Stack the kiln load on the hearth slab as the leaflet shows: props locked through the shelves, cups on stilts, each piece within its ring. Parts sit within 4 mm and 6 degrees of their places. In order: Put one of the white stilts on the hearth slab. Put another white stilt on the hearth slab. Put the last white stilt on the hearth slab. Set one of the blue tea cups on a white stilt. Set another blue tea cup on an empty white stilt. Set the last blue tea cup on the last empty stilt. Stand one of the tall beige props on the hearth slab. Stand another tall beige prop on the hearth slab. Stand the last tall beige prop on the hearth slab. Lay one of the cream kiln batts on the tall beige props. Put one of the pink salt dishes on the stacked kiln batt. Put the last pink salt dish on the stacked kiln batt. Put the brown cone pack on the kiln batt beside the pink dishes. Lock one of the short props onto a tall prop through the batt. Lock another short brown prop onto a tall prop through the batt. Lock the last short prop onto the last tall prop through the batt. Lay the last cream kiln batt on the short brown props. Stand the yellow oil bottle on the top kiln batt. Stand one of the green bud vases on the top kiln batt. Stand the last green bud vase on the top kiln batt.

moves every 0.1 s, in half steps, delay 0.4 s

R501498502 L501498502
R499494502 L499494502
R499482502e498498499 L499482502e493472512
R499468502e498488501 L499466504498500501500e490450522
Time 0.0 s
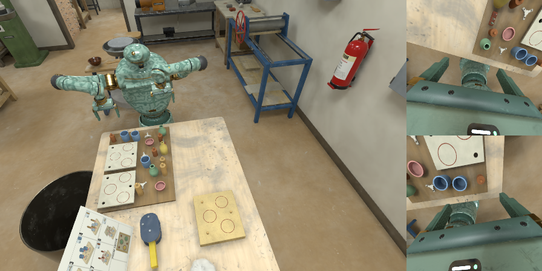C545 R344719510500600499403500477110e277667537 L433706526500600501403500477110e492658567

R499454504498500499500e501474504 L498454507e487442525
R501446504e502468506 L499446504e484442522
R501450502e504464505 L500448500e485446519
R501456502e504462507 L500456500e488452516
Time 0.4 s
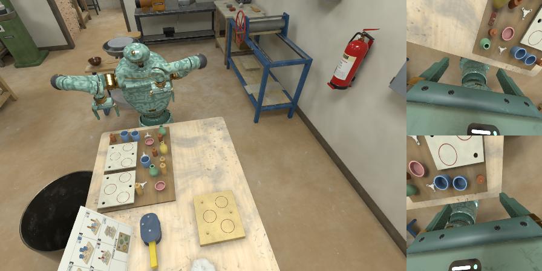C545 R343715510500600500403500477110e277666538 L433701526500600500403500477110e491652570

R501460502e504464507 L501462502499500498500e489458512
R500460500e504464507 L501460502e491458511
R500460500e504462507 L500460500e491458511
R501460502e504462507 L500458500e491458511
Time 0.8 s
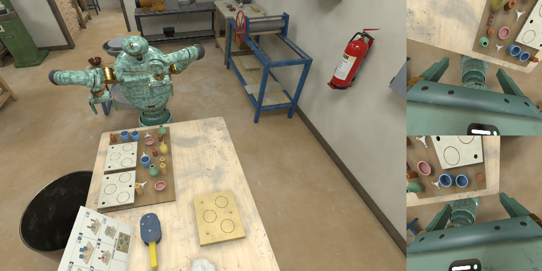C545 R344704510501600499403500477110e277658539 L433691527500600500403500477110e487641574

R500460500e504462507 L500460500e491458511
R499460498e504462507 L500460500e491458511
R500462500e504464505 L500462500e490460509
R500468500e505468503 L500468500e493464506
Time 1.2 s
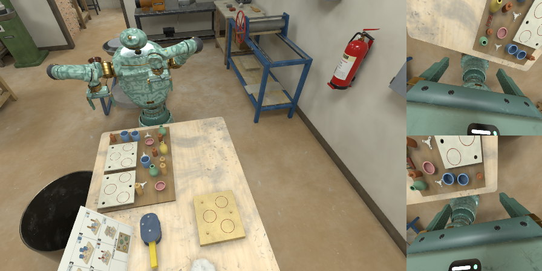C545 R344697510501600499403500477110e278652540 L433683527500600500403500477110e486633576

R500478500502500501500e503472503 L501478498501500502500e495470504
R500492500e504488499 L501492498
hold
hold
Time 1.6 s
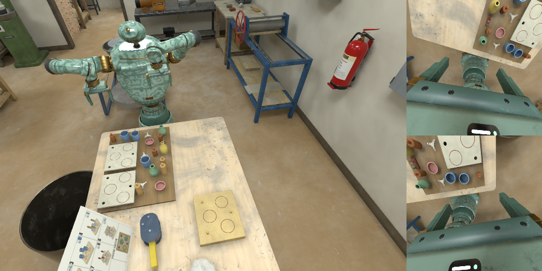C545 R344688510501600499403500477110e279644542 L433675527501600500403501477110e483624578

R500496500
L499496502
L503498503
L526506505498498499500
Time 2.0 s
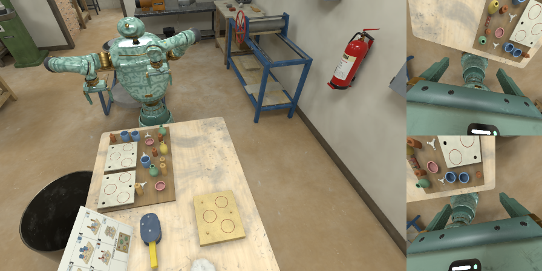C545 R344687509500600500403500477110e279641542 L434673526500600501403500477110e483621579

L553512511493498496500
L580516516489498497500
L593518518484496496500
L600522520484496496500
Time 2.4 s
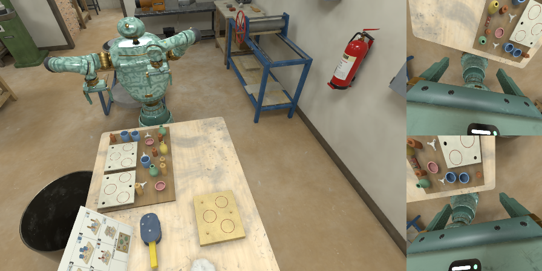C545 R343687509500600500403500477110e279641542 L436674526500600500403500477110e485621580

L600520520486496496500
L599520518486496494500
L599520518486496494500
L599522518486496496500
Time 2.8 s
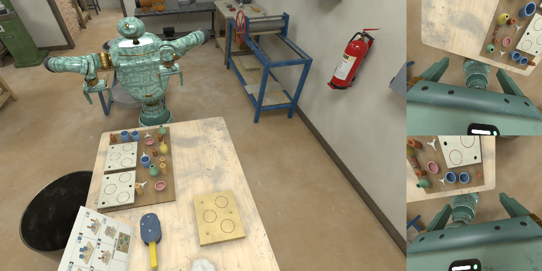C545 R344687510500600500403500477110e279641542 L455678530503599489403500475110e500627591

L599522518486496496500
L599520518486494494500
L595520517486496494500
L575516515489496497500
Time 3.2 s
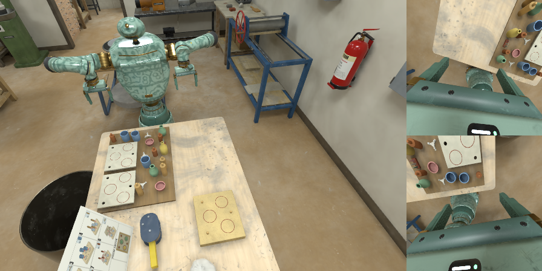C545 R344687510500600500403500477110e279641542 L477683534506597478404500472110e512638606

L553510511493496498500
L526504505497498497500
hold
hold
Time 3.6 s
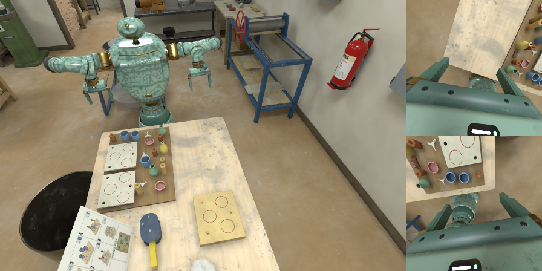C545 R344687510500600500403500477110e279641542 L497688538510595469405500469110e519650620

hold
hold
hold
L499498502
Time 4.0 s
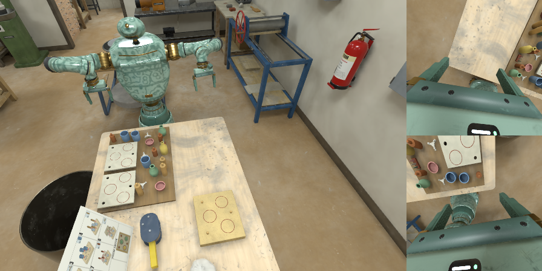C545 R344687510500600500403500477110e279641542 L500688539511594468405500468110e519651622

L499496502
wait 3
R501500502
R505502503501500498500
R512504507503502495500
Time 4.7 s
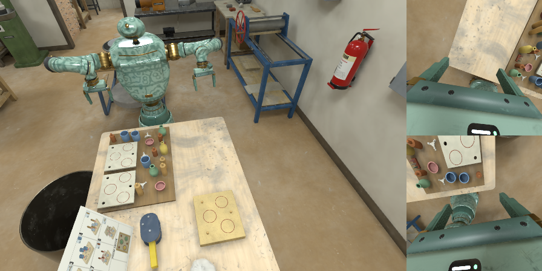C545 R344687510500600500403500477110e279641542 L500688539511594468405500468110e519651622

R522508510506504492500e501502498
R531512514509504489500e507502494
R541514517512506484500e508506491
R551518522517510480500e509510489
R561518528520514477500e513508488
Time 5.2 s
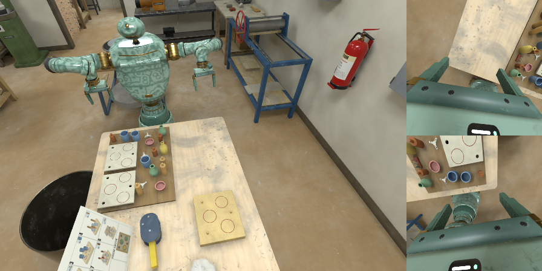C545 R346688510502600501402503478110e280641541 L500688539511594468405500468110e519651622

R570516531524516474500e511510488
R580512537531522470500e514514485
R587506541537528470500e518518482
R594500541543534468500e518522482
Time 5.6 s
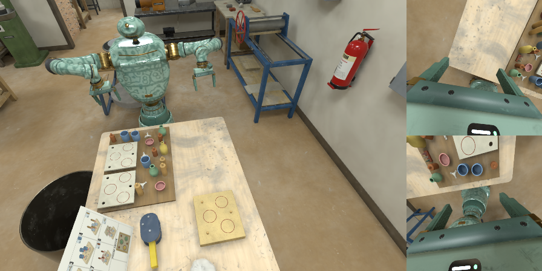C545 R357692515517598513403519487110e282642539 L500688539511594468405501468110e519651622

R599492537549540469500e517522480
R602484532556546471500e520524482
R603478523563554473500e518530482
R601474509572560474500e521534481
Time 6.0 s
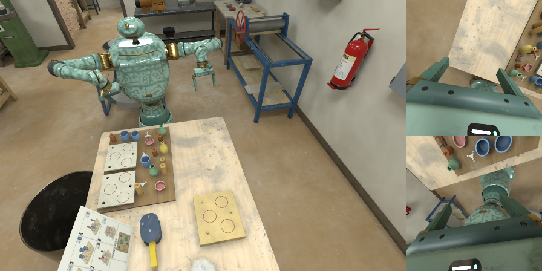C545 R376694524542585532409540514110e287646535 L500688539511594468405501468110e519651622

R598474493579564478500e520532484
R593480474585568485500e524538482
R583490456589572490500e525536484
R571506439594574495500e525542484
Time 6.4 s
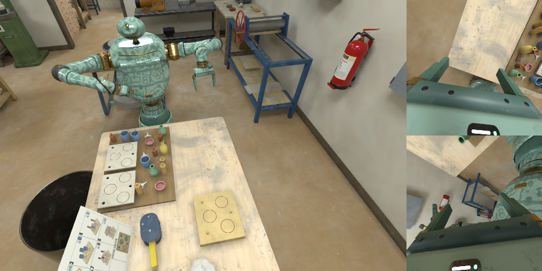C545 R399690529572556542433537565110e292651530 L500688539511594468405500468110e519651622

R561524423598578500500e525542486
R550544410602580505500
R536558404603582509500
R521574402605586508500
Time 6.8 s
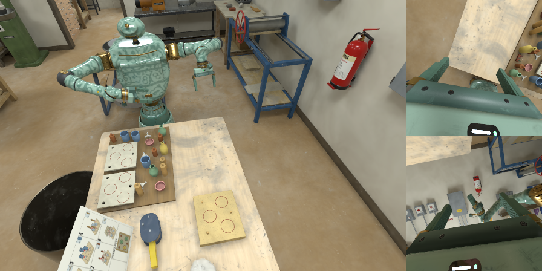C545 R415687522592528528473492596110e297656527 L500688539511594468405501468110e519651622

R506590408601586509500
R491600428598584512500
R478608448594584514500
R469612472586582516500
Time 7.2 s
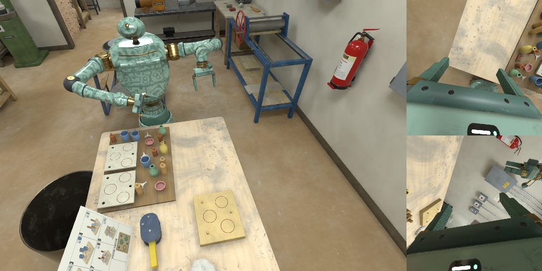C545 R425698502596525489526425561110e304664524 L500688539511594468405501468110e519651622

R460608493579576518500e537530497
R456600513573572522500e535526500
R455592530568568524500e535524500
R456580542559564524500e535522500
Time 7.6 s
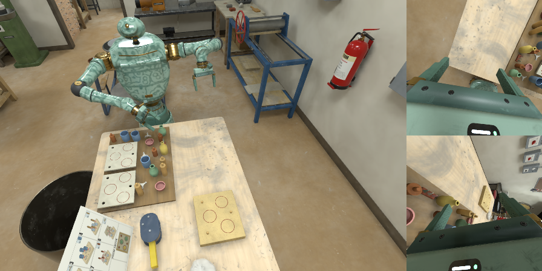C545 R422723487572556460544418464110e314673522 L500688539511594468405501468110e519651622

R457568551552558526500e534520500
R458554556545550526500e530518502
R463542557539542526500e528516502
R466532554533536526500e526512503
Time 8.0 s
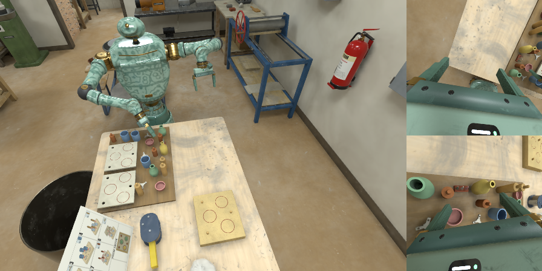C545 R413742491545582465524451416110e319677522 L500688539511594468405501468110e519651622

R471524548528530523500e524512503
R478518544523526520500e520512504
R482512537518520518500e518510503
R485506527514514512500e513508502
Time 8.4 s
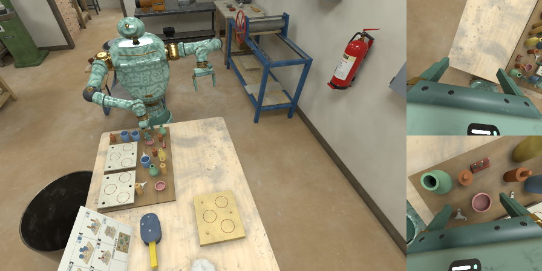C545 R404754504516598485494486401110e326682523 L500688539511594468405500468110e519651622

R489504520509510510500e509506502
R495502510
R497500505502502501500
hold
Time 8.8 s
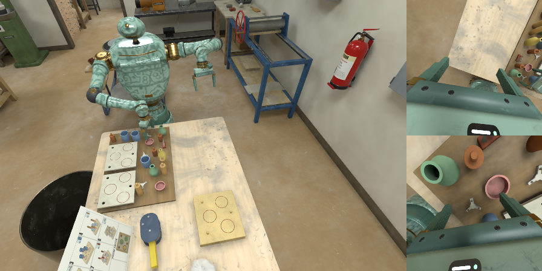C545 R400757512503600498479498402110e329685524 L500688539511594468405500468110e519651622

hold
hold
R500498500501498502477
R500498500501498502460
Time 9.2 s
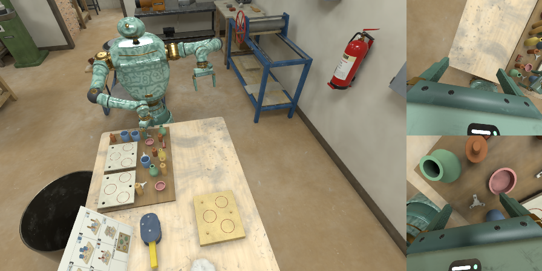C545 R399757514500600500477500403110e330685524 L500688539511594468405500468110e519651622

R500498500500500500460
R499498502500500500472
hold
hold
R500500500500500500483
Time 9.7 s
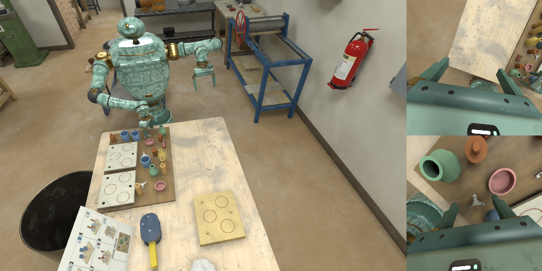C545 R399757514499600500477500403068e330685524 L500688539511594468405500468110e519651622

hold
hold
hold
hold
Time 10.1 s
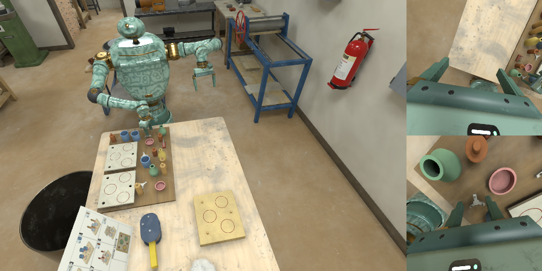C545 R399757514499600500477500403033e330685524 L500688539511594468405500468110e519651622

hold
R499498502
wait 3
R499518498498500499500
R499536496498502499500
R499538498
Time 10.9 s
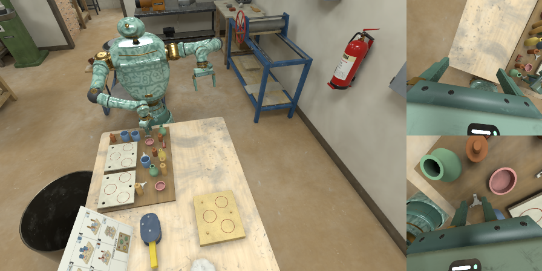C545 R399757514499600500477500403033e330685524 L500688539511594468405500468110e519651622

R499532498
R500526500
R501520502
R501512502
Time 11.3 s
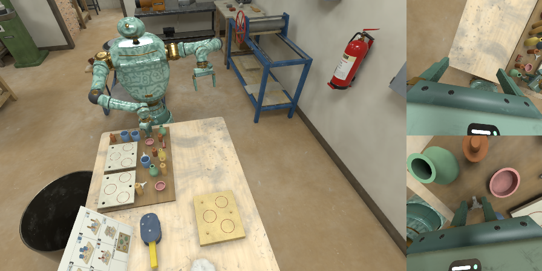C545 R399762513500600500477500403033e330687524 L500688539511594468405500468110e519651622

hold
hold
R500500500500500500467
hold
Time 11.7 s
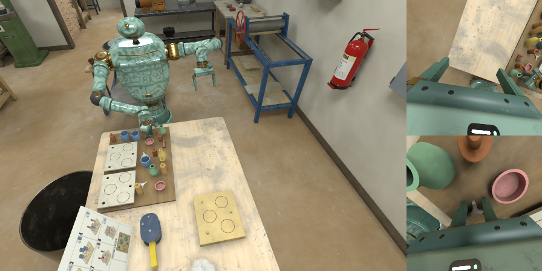C545 R399768513500600500477500403033e331691526 L500688539511594468405500468110e519651622

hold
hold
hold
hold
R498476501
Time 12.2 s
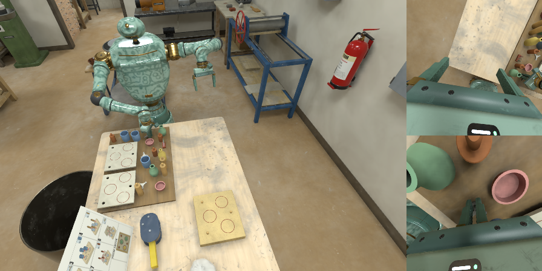C545 R399768513500600500477500403008e331691526 L500688539511594468405500468110e519651622

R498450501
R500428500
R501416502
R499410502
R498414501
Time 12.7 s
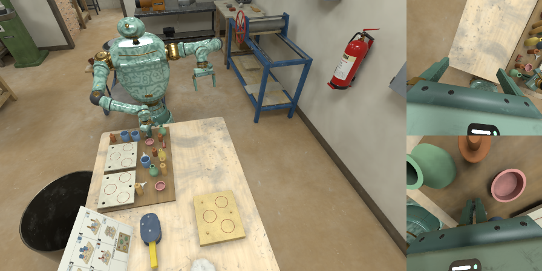C545 R399762513500600499476499403008e330688525 L500688539511594468405500468110e519651622

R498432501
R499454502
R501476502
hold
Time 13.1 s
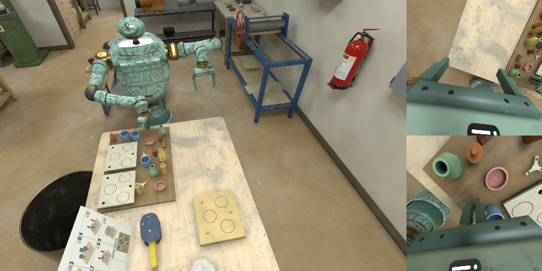C545 R399744513500600499476499403008e328677522 L500688539511594468405500468110e519651622

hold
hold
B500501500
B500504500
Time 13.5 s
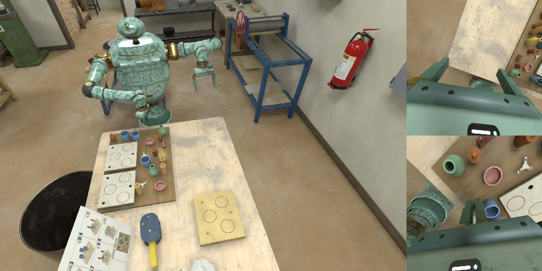C545 R399738513500600500476500403008e328673522 L500688539511594468405500468110e519651622

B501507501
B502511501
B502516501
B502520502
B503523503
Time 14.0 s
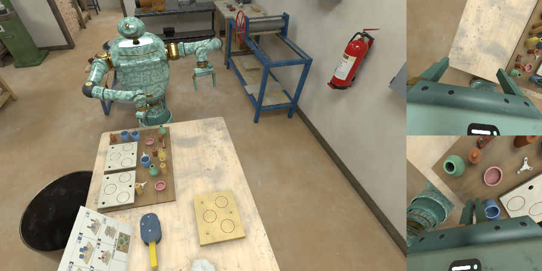C545 R400738513500600500476500403008e330673522 L501688539511594468405501468110e521651622

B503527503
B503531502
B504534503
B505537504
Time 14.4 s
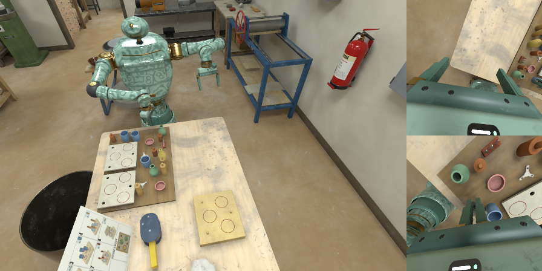C545 R408738515500600500477500403008e339673522 L509688541512594468406501467110e530651624

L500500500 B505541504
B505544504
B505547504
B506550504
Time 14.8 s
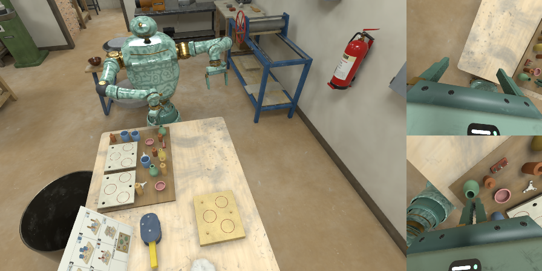C545 R424738517500600499478500402008e355673524 L524688544512594468406501466110e544651628

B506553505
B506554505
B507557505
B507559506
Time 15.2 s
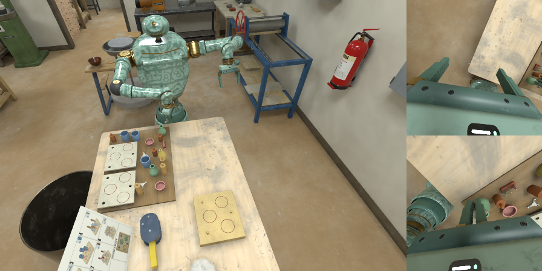C545 R445738520500600500479500402008e377673526 L545688548512594468406501465110e565651632

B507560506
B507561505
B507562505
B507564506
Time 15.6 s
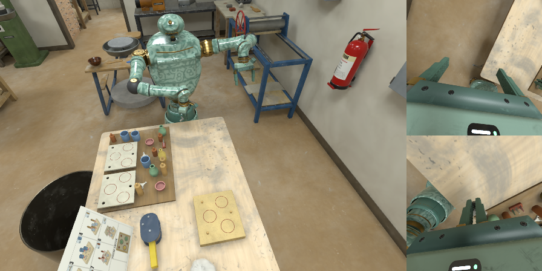C545 R467738523500600500480500402008e396673529 L567688553513594468407501464110e583651637

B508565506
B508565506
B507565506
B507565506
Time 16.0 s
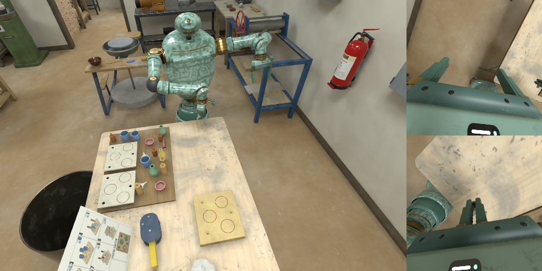C545 R496738528500600500482500402008e425673532 L595688559513594469407501462110e610651644

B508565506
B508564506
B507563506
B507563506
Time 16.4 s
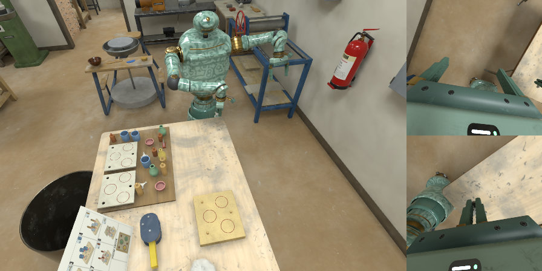C545 R530738535500600500484500401008e463673538 L629688568514594469408501461110e646651654

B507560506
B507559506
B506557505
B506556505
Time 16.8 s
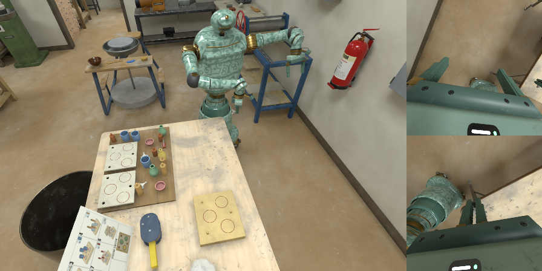C545 R561738541500600500486500401008e493673543 L659688576514594469409500459110e673651662

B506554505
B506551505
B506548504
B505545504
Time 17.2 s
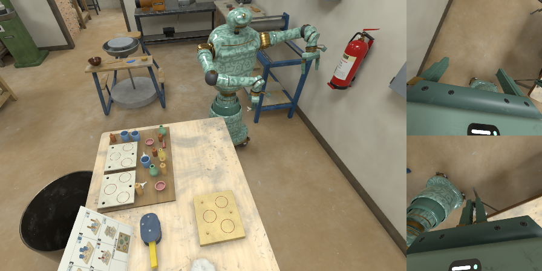C545 R588738547500600500488500401008e519673548 L685688584515594469410500457110e698651670

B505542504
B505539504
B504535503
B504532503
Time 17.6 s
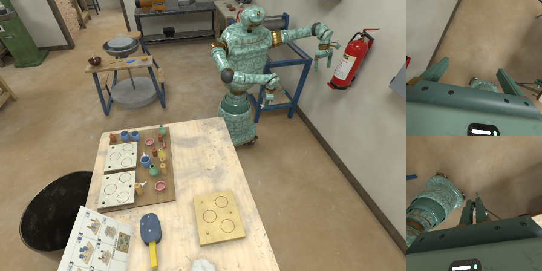C545 R611738553500600500489500401008e542673553 L708688591515594470410500456110e719651677

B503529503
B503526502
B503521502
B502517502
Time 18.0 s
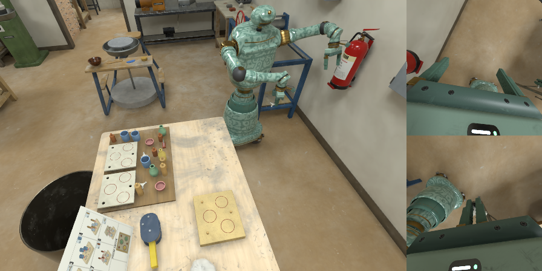C545 R627738557500600500490500401008e555673556 L723688596516594470411500455110e731651681

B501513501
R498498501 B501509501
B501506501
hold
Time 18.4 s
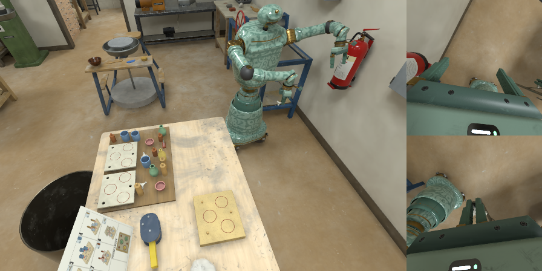C545 R640738561500600499491499400008e569673559 L736688600516594470411500454110e744651686

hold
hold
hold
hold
